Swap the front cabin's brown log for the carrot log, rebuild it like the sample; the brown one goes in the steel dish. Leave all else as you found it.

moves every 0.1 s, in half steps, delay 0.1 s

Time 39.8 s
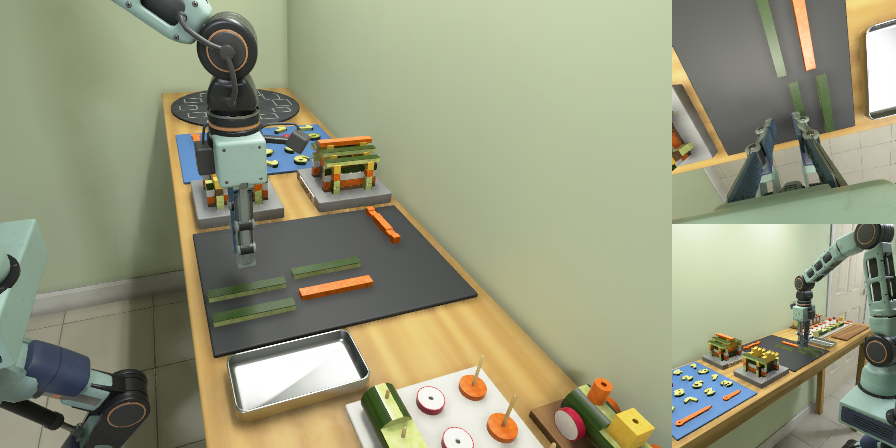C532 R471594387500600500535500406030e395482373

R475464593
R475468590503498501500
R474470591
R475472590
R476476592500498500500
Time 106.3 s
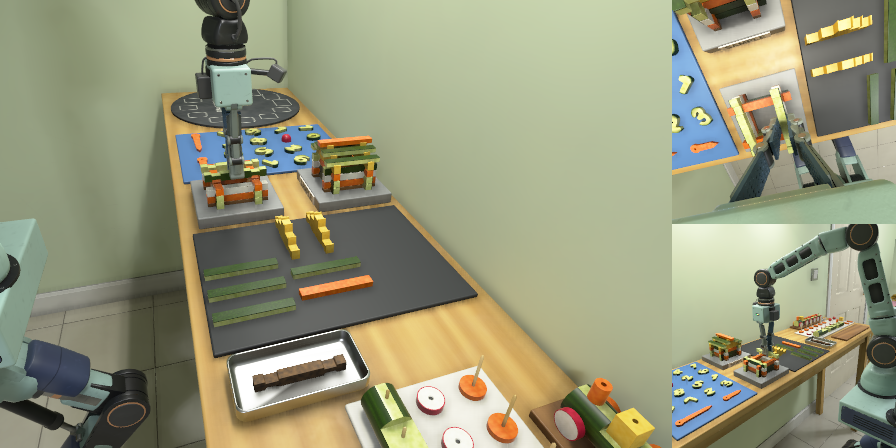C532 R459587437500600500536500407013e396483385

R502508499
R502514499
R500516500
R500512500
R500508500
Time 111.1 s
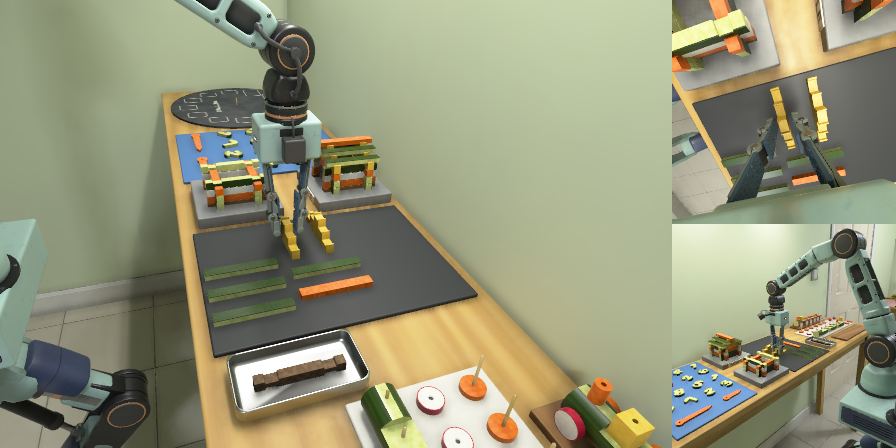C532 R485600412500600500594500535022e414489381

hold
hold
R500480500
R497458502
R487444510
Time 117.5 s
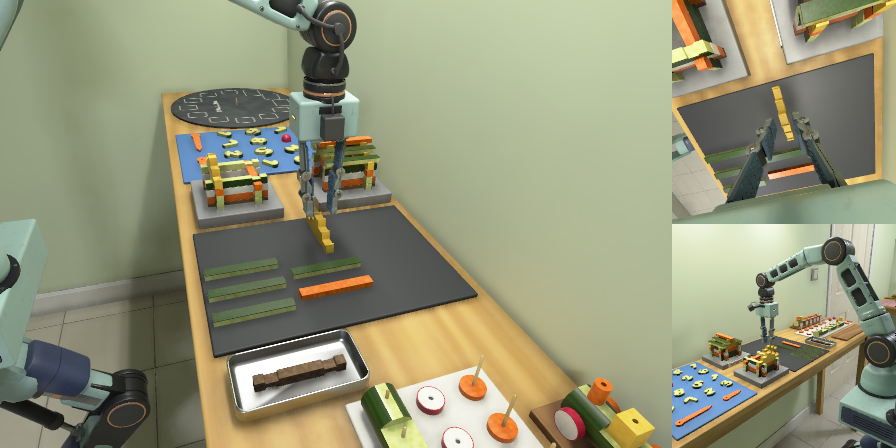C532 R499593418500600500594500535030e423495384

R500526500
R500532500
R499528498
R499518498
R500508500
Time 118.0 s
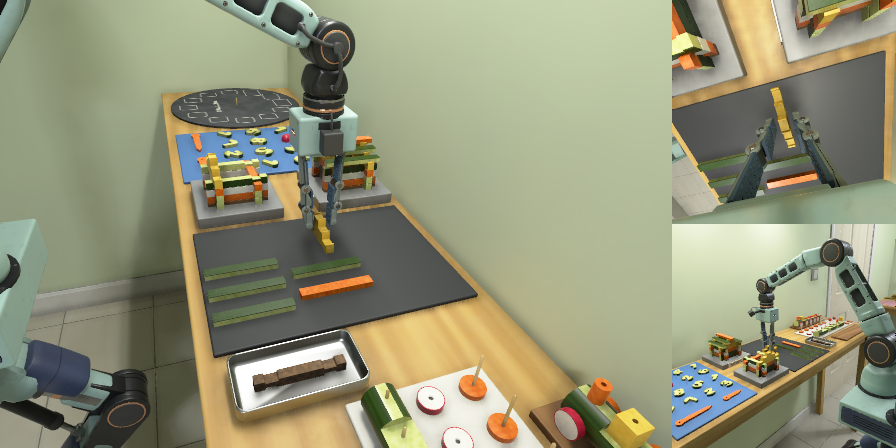C532 R499599418500600500594500535030e425496384

hold
hold
R500500500500500500481
hold
hold
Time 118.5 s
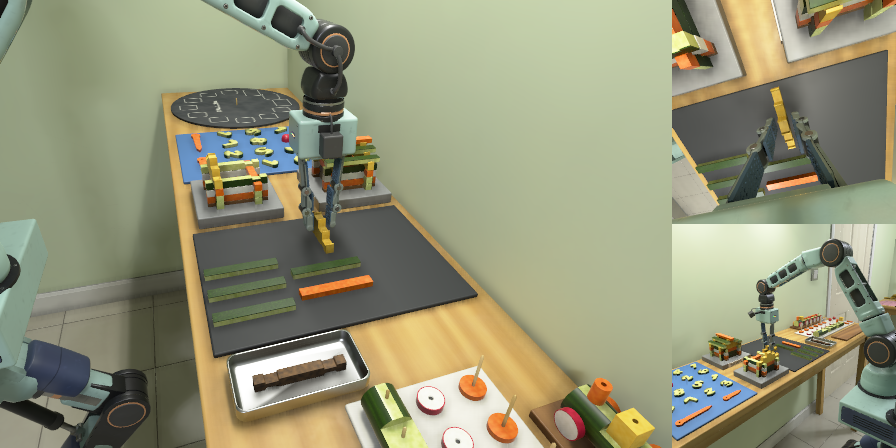C532 R499600418500600500594500535023e425496384

hold
hold
hold
R500488500
R498476501
R489466509
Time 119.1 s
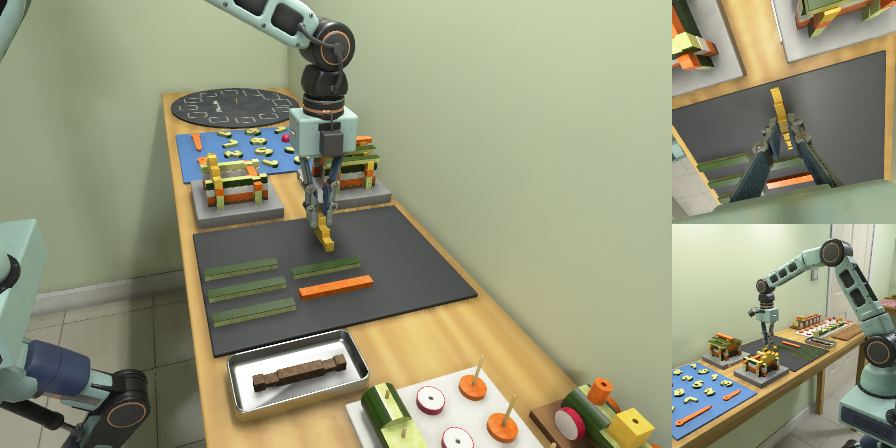C532 R499598418500600500594500535014e425496384

R476462523
R457458541
R440458553500498500500
R434458558
R434462558
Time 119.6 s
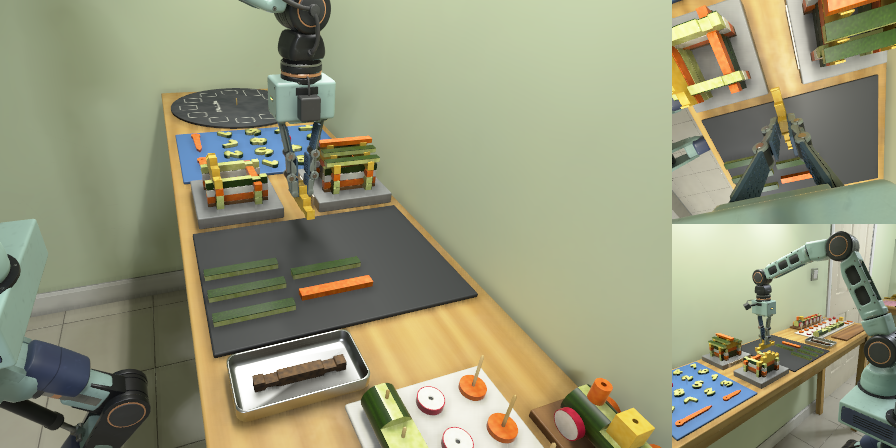C532 R490589426500600500593500536014e416491385

R434470558
R434478558
R434486558
R438492556
R451498544
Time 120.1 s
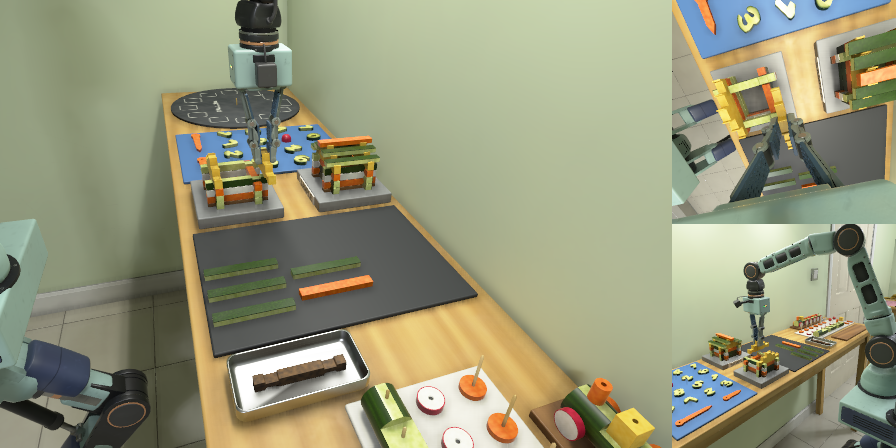C532 R472581442500600500593500536014e406487388

R469502527500498500500
R485502513
R496502505
hold
hold
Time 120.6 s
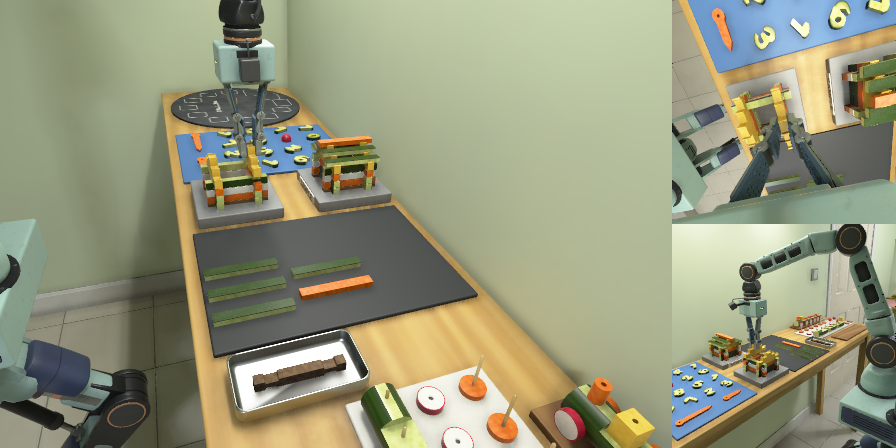C532 R464581449500600500593500537014e404487389

hold
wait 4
R501504502500502500500
R502508503
R501512502
R500514500
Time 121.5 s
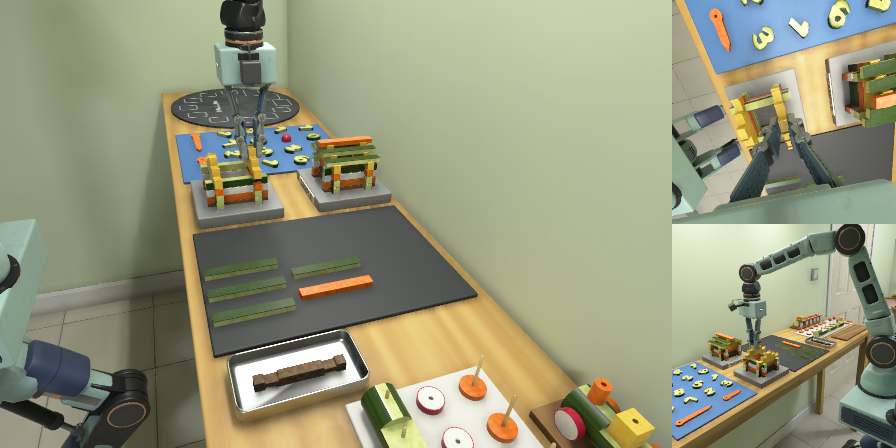C532 R464583449500600500593500536014e404487390

R500512500
R501510502
hold
hold
R500502500502500499516
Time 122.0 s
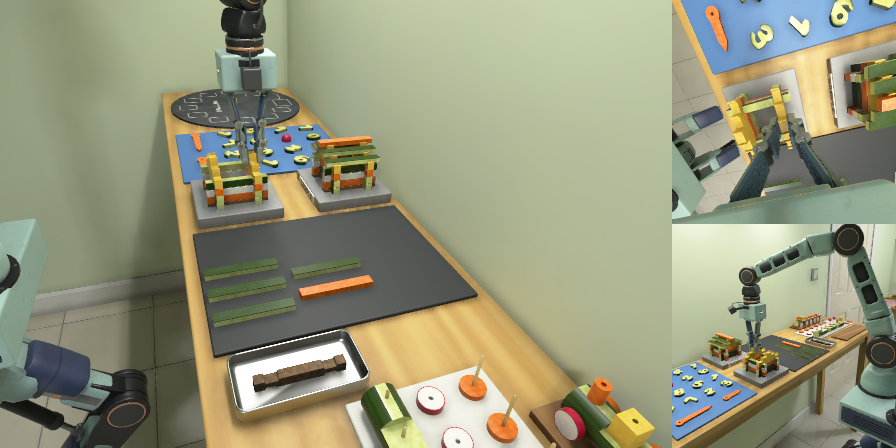C532 R464585449500600500593500536014e405487390

hold
hold
R500500500
R500496500
R500484500
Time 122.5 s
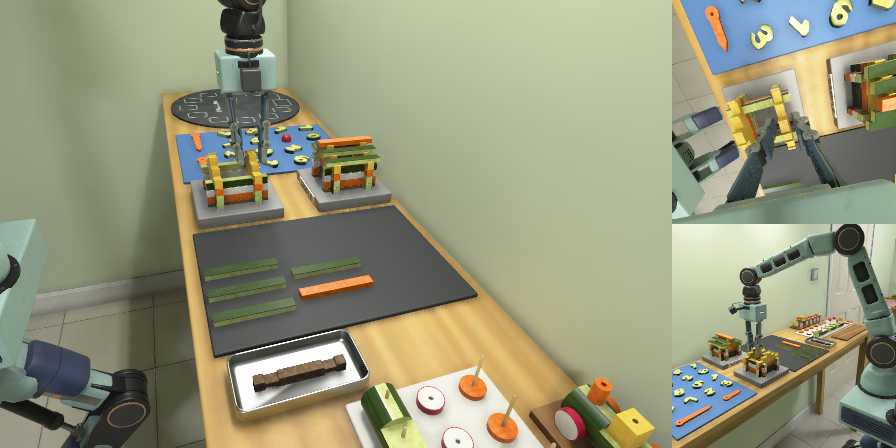C532 R464585449501600500593499536030e405487390

R500472500
R499466498
R501466497500502500500
R501476486499510503500
R502488471501522502500
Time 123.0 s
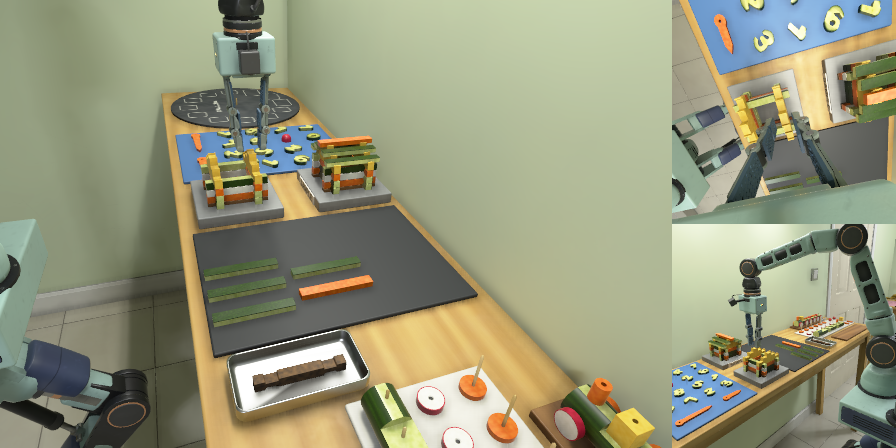C532 R464577449501600500594499535030e403486389

R505500449500540500500
R505506428500554500500
R507514420500558500500
R508520417500562500500
R506526421500560500500
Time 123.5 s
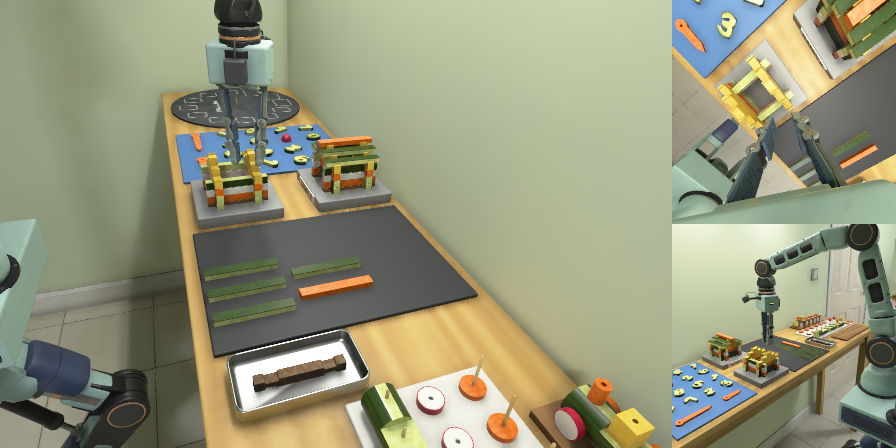C532 R466579432500600501600500490030e398483383

R506530423500560500500
R507534420498560501500
R507536420498560501500
R507536420500560500500
R506534421500560500500
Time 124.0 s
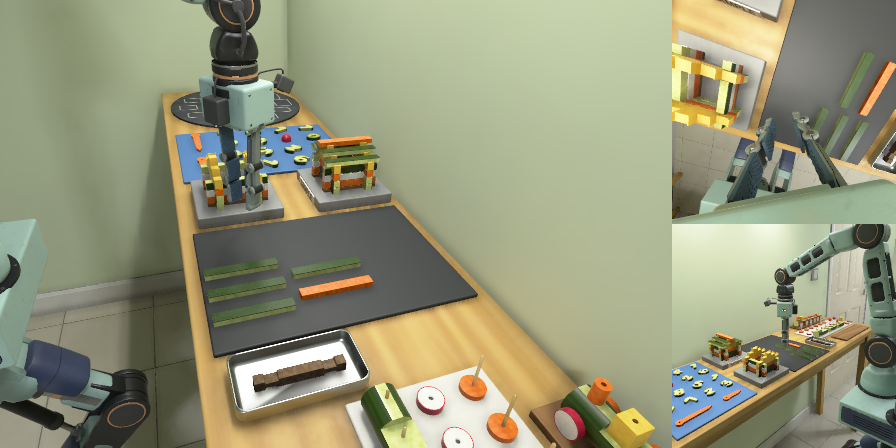C532 R468588410500600501578500437030e394482378

R506534421500560500500
R506534423500558500500
R505530440497544499500
R503528461497528499500
R502522483498514501500
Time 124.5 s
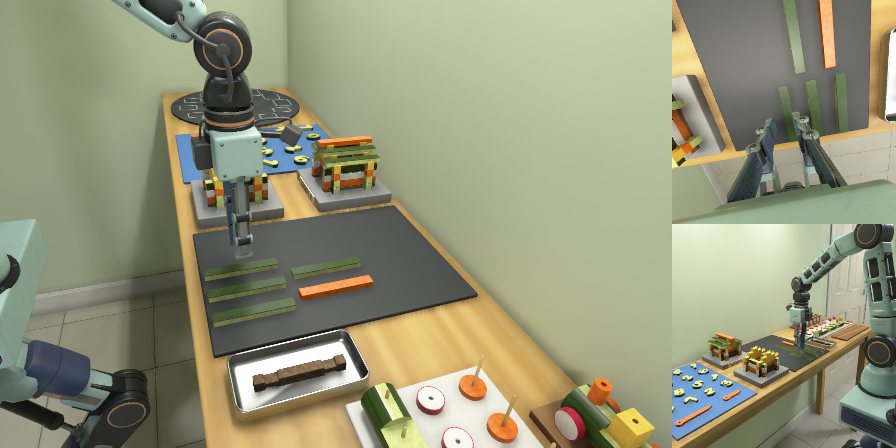C532 R469597391500600500538500408030e395482375

R501516495500504500500
R500510500
hold
hold
hold
hold
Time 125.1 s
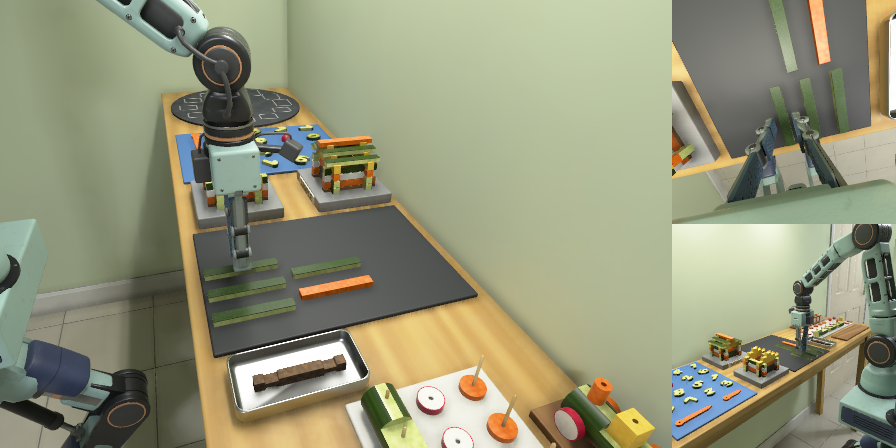C532 R469600389500600500535500406030e396482375

R501516502
R501530502
R501524502498500501500
R501508502
hold
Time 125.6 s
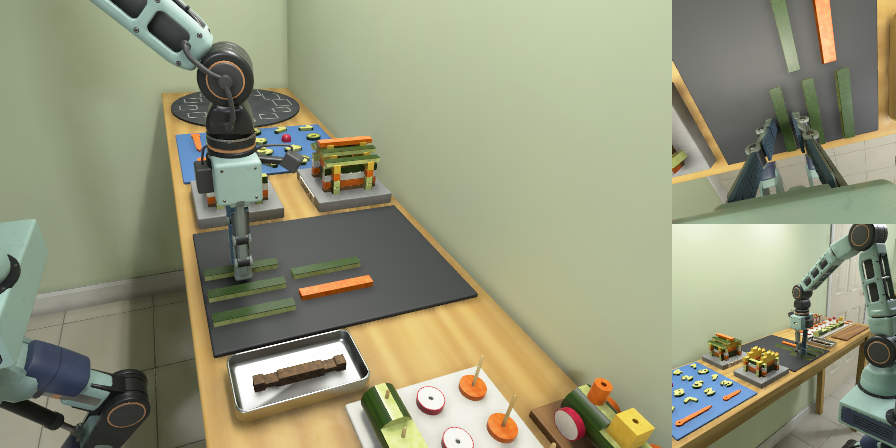C532 R470605389500600500535500406030e399483376

hold
R501500497500500500484
hold
R500500500
hold
hold
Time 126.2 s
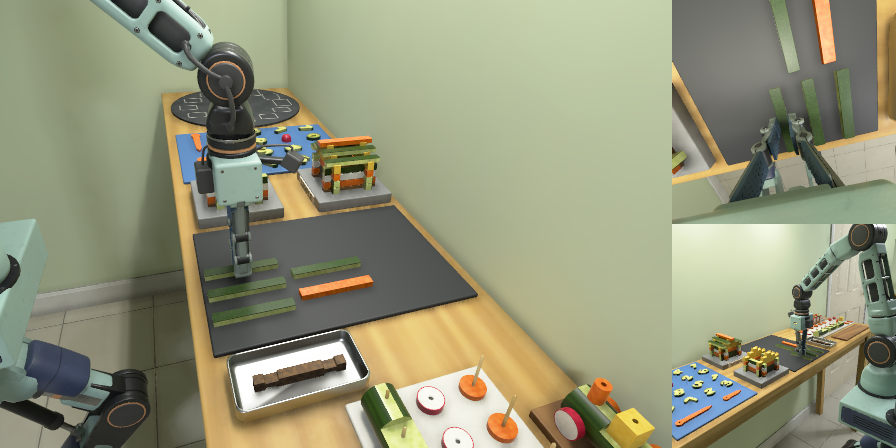C532 R470605389500600500535500406017e399483376

hold
R500490500
R499480503
R496472514
R491466533
R485460559
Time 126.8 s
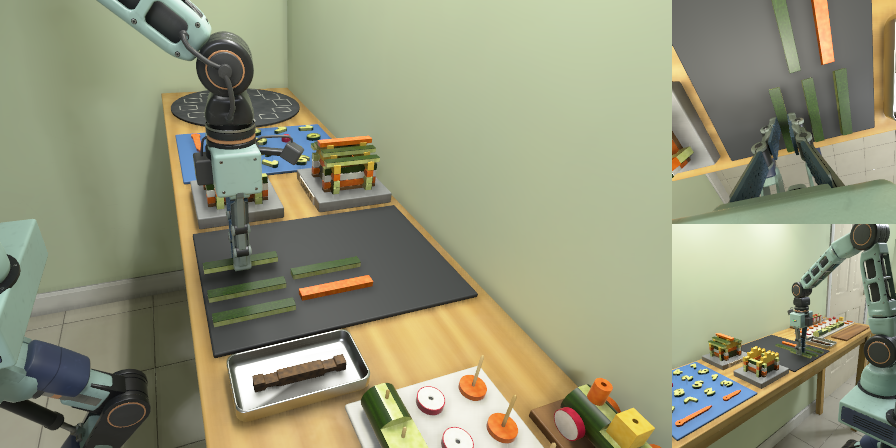C532 R469601391500600500535500406016e397483376

R478456579500498500500
R475454590
R476454587
R477454589
R478458586
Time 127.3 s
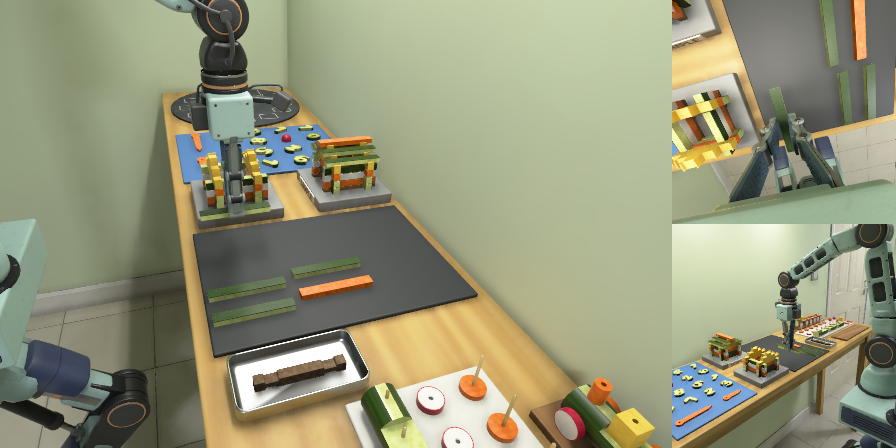C532 R464589411500600499536499407016e391481378

R477460589503498501500
R477466589
R475470590
R477478589500498500500
R478490586
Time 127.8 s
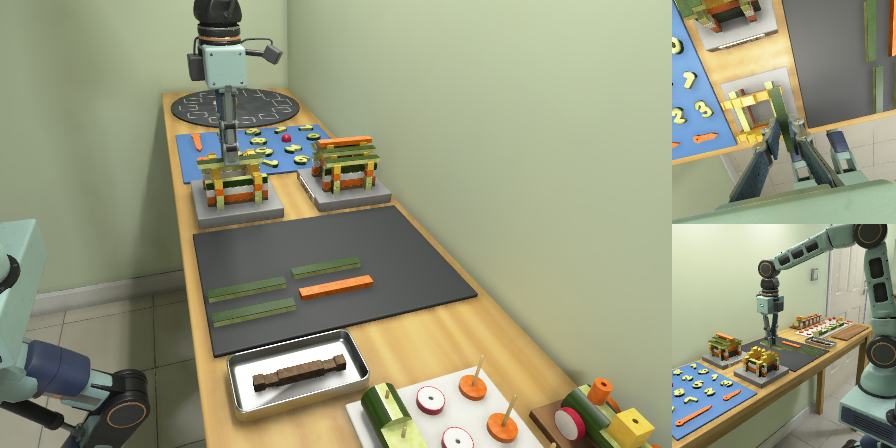C532 R457578436500600500537500407016e392482383

R479500584
R484506564
R488510544
R494514522
R499512507
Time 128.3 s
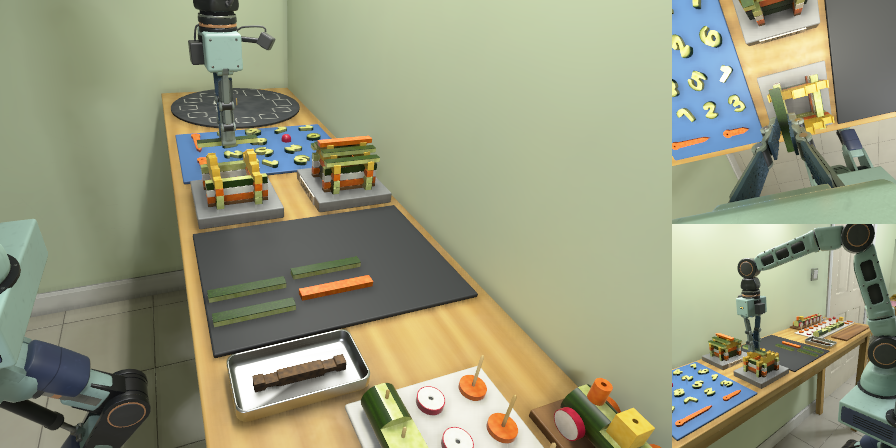C532 R452578455500600499537499407016e397485391

R502508499
hold
hold
hold
hold
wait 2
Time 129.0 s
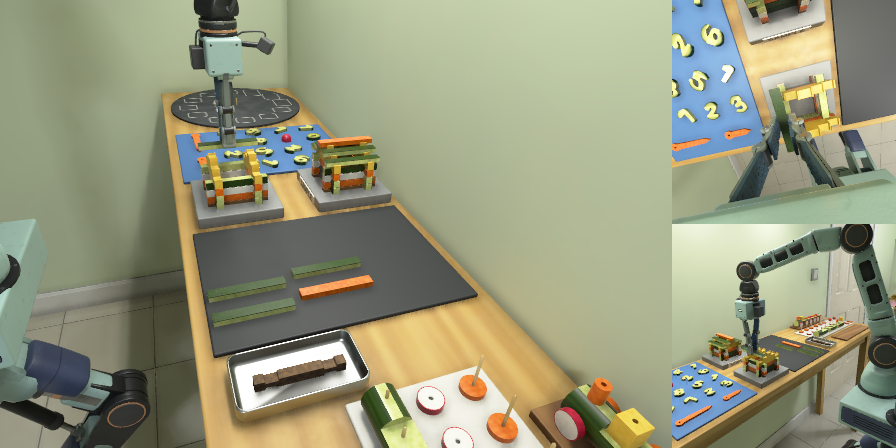C532 R452580456500600500537500407016e397485391

R498504501
R497510499500498500500
R497522499
R500530500
R501524502
R500512500
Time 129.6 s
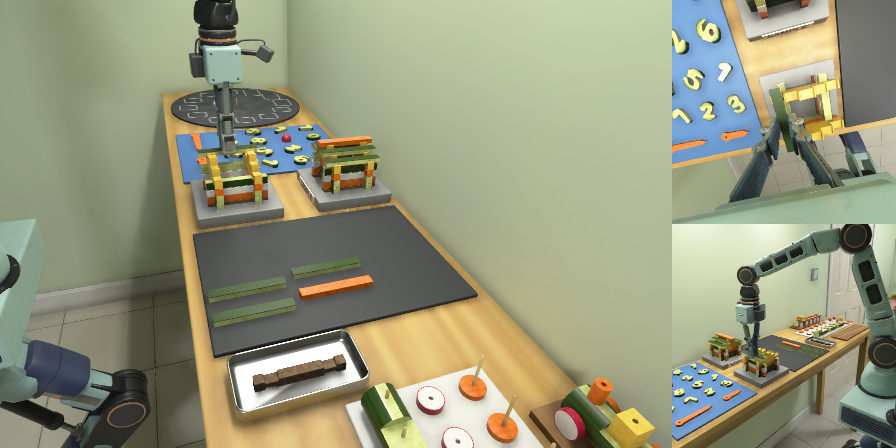C532 R451584456500600500538500408016e398485392

hold
hold
hold
R500500500500500500514
hold
hold
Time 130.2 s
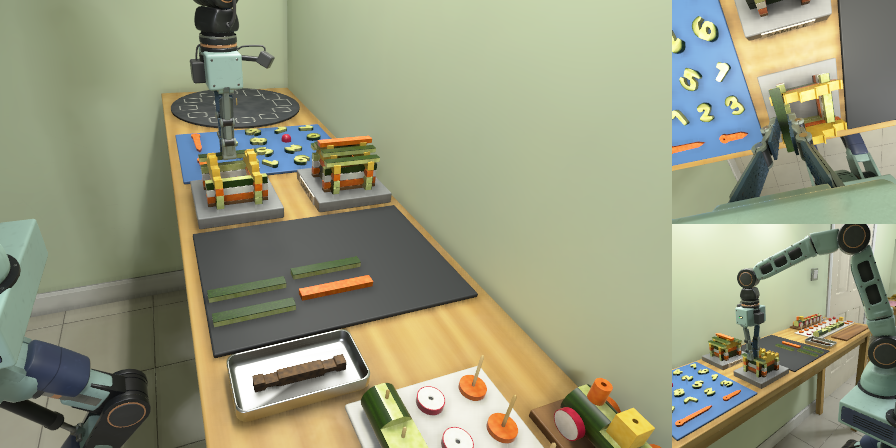C532 R451586456500600500538500408016e399486392

hold
hold
hold
R500492500
R500476500
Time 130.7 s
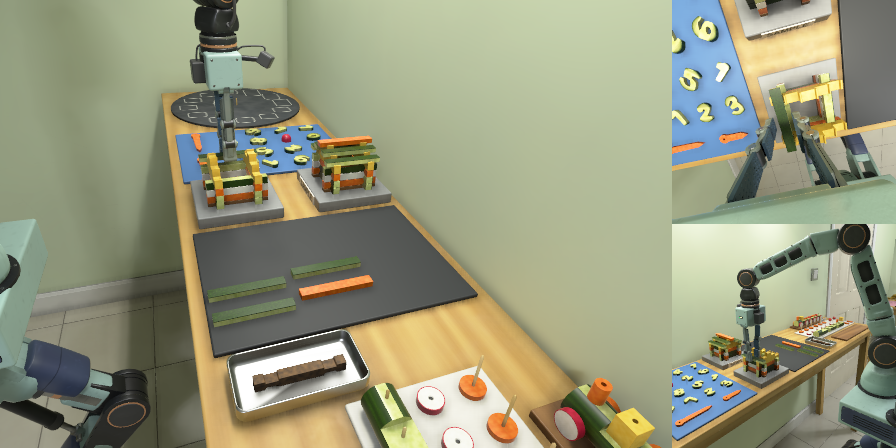C532 R451586456500600500538500408031e399486392

R502470492
R506476478
R514488455
R521494428500502500500
R526502412
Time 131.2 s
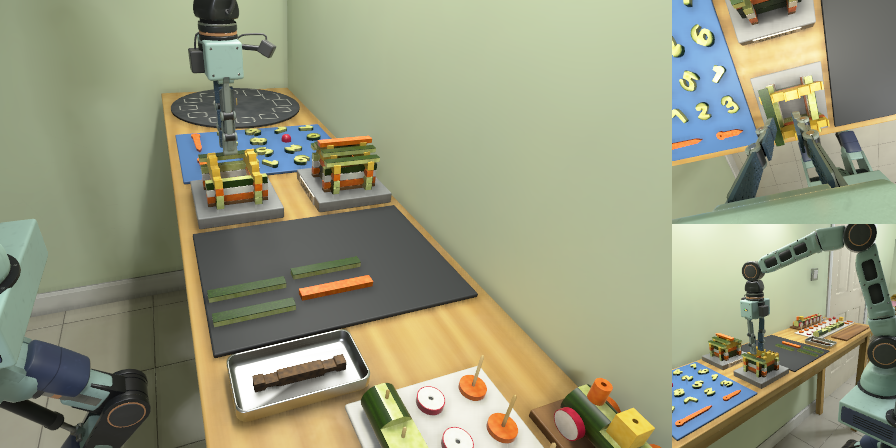C532 R454580449500600500538500408031e396484389

R526506409
R525512407
R526516409
R526520409
R526526409
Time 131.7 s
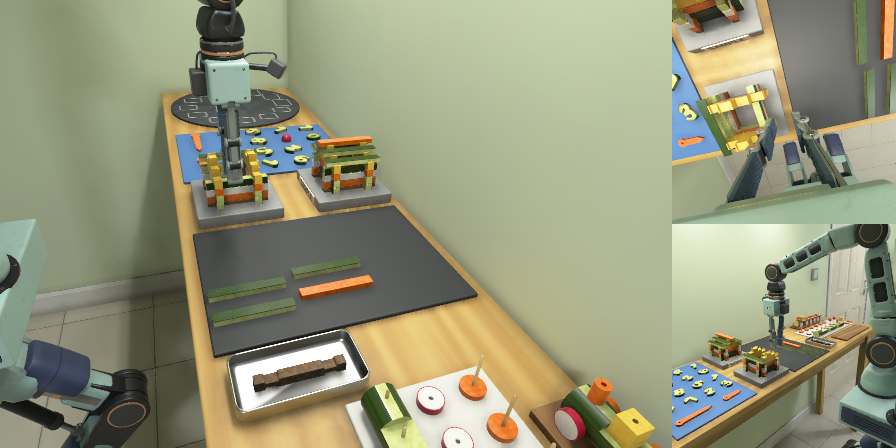C532 R461583423500600501537500407031e391482380

R526528409500502500500
R526530412
R526532409
R526532409497502499500
R526530409
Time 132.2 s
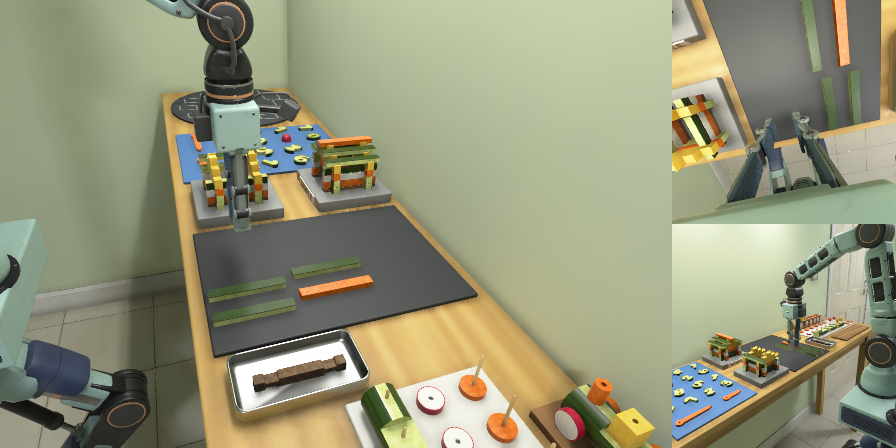C532 R469591398500600501536501407031e392481376

R525530410
R523530420
R517526444
R510522469
R503518489
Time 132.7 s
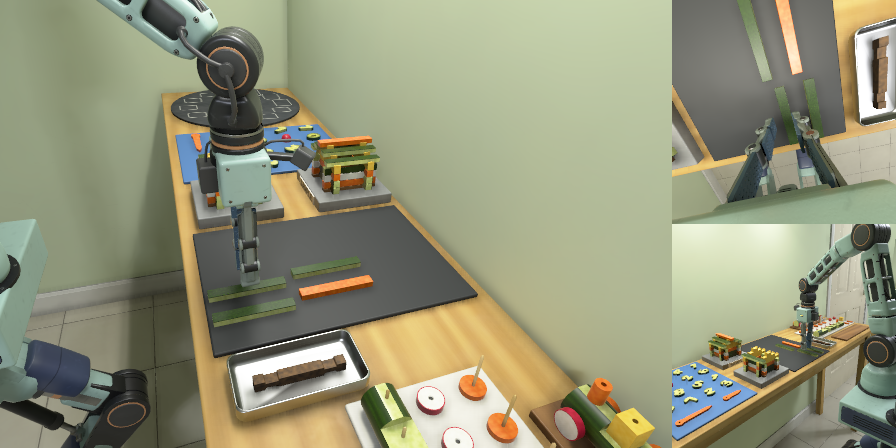C532 R474599378500600501536500407031e399483374

R501512497
hold
hold
hold
R498512501
R498522501500502500500
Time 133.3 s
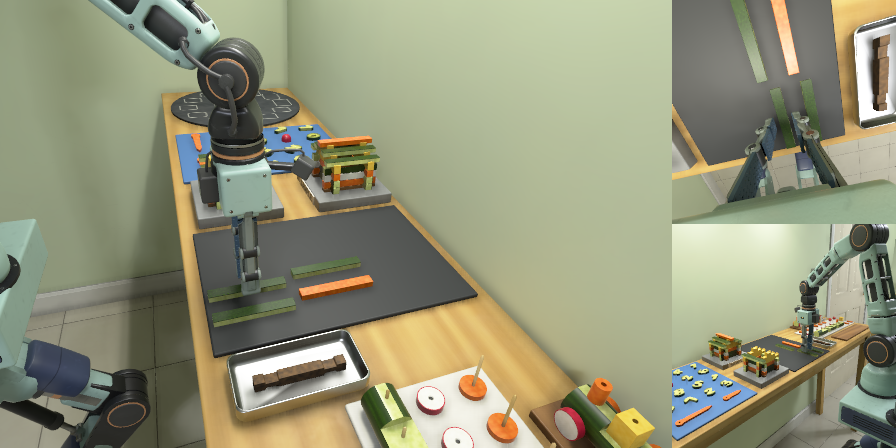C532 R475601377500600500536500407031e400483374

R498518501
hold
R500500500
R503500501500500500483
hold
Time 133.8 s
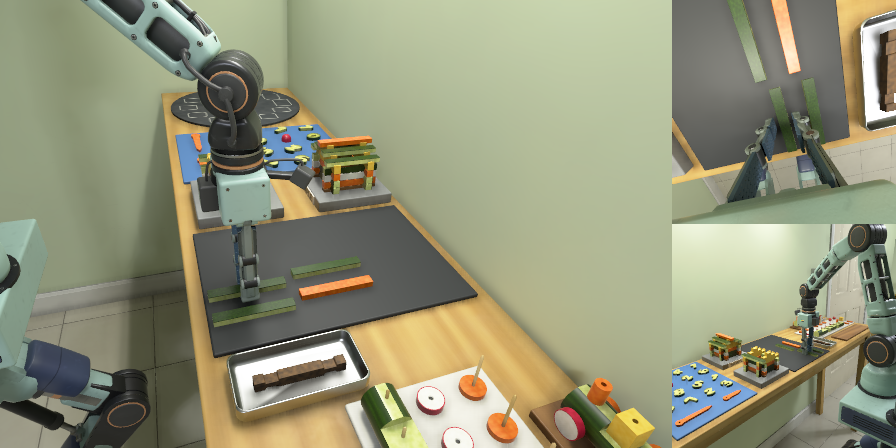C532 R474605378500600500535500406031e402484374

R500500500
hold
hold
hold
R500492500
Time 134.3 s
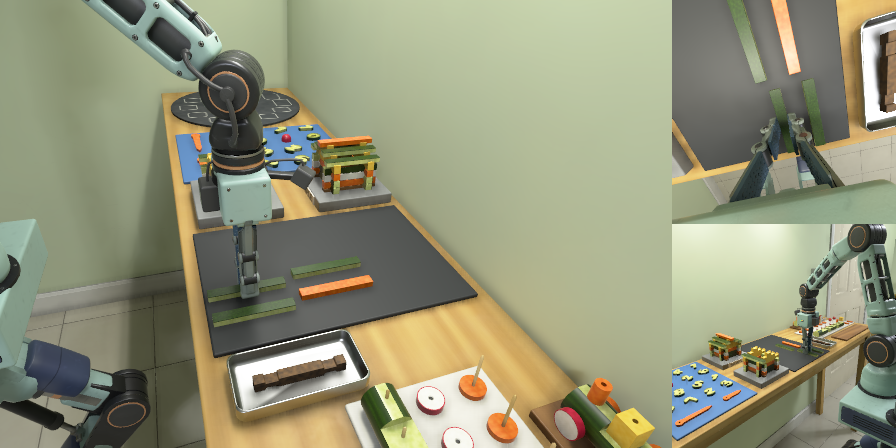C532 R474605378500600500535500406016e402484374

R499486503
R496478516
R491474533
R485470559
R479468581500498500500
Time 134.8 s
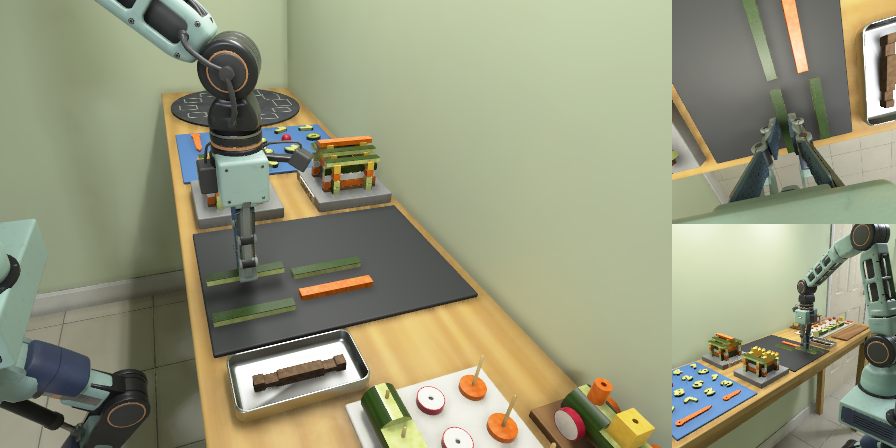C532 R473599383500600500535500406016e399483374

R478466591
R477466594
R478466591501498502500
R478466591
R478466591
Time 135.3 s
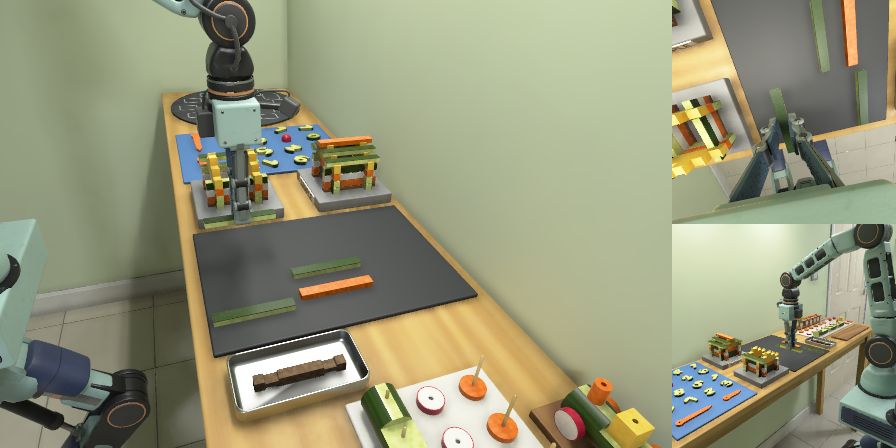C532 R467590408500600500537500407016e393482377

R478468591
R477470589
R480474585500498500500
R485480566
R488484544
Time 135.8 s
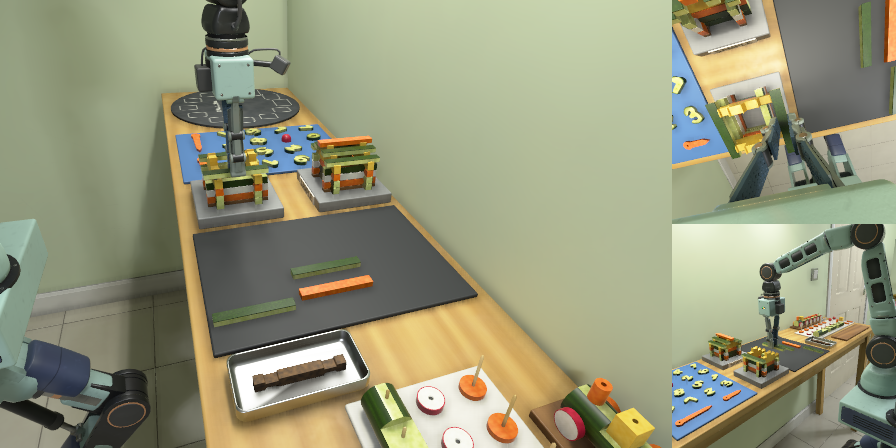C532 R461582430500600499537499407016e393482382

R495492519
R499498505
R500500500503500501500
hold
hold
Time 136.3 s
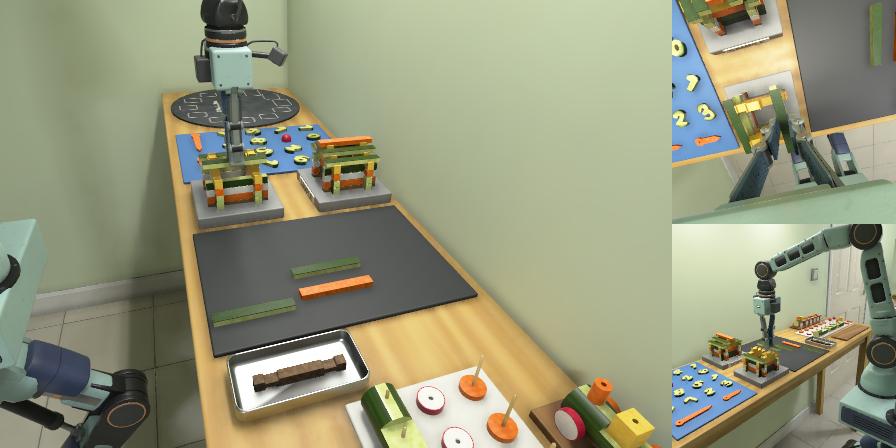C532 R460580436500600500537500407016e394483384

hold
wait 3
R503504501
R504510500
R503522498
R502530499
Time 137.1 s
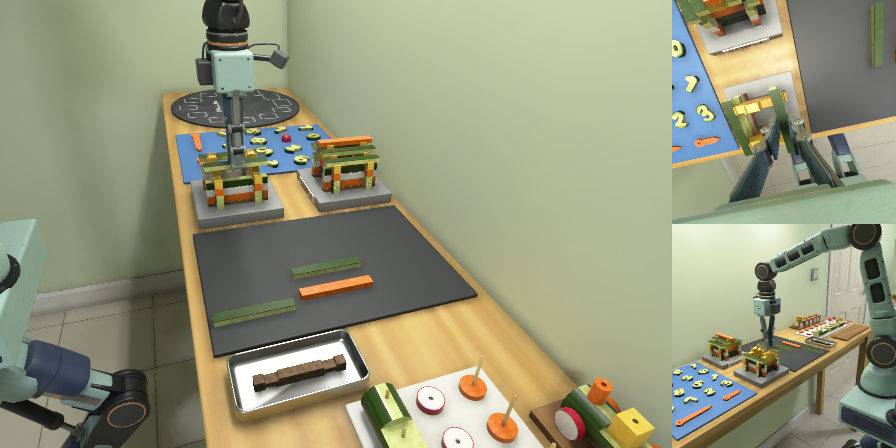C532 R460582436500600500537500407016e395483384

R500524500
R500512500
R500504500
hold
hold
R500500500498500501514
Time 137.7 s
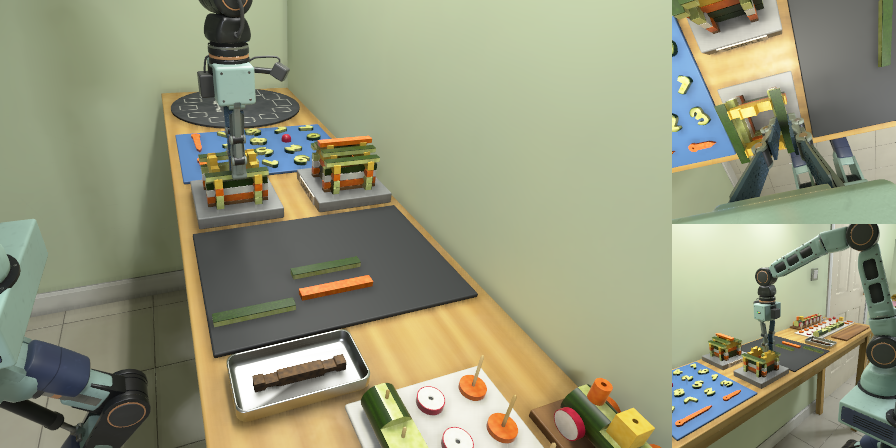C532 R460586436500600500537500407016e396483385

hold
hold
hold
R500492500
R500476500
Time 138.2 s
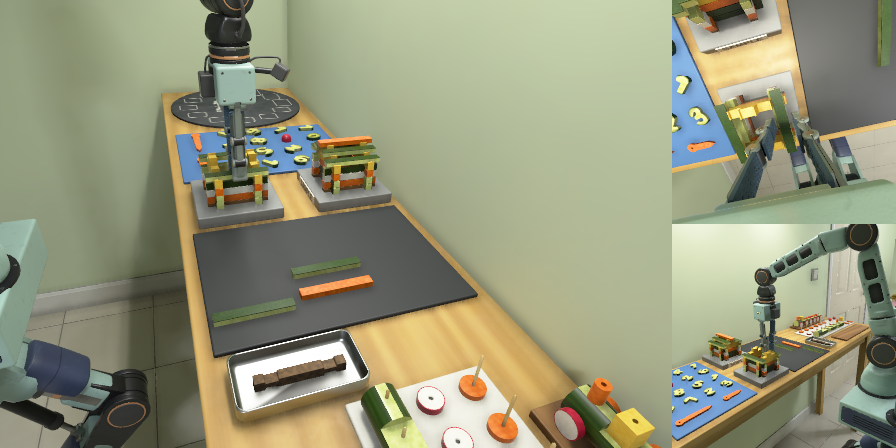C532 R460586436499600499537500407030e396483385

R506472494
R516480484
R534492467
R553504447
R565512436
